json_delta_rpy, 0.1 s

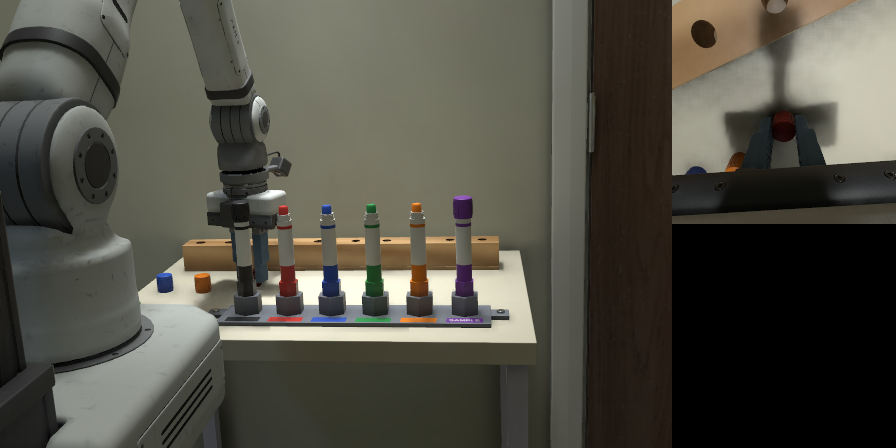R 524 -50 20, 0 0 -100, -32 -95 0, 21. Base. Camera -590 -374 353, 96 17 -23, 16 -99 -5

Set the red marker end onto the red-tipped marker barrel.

{"arm": {"position": {"x": -0.6, "y": -0.7, "z": 7.3}, "rotation": {"roll": 0.0, "pitch": 0.0, "yaw": 7.0}, "grip": 0.13}}
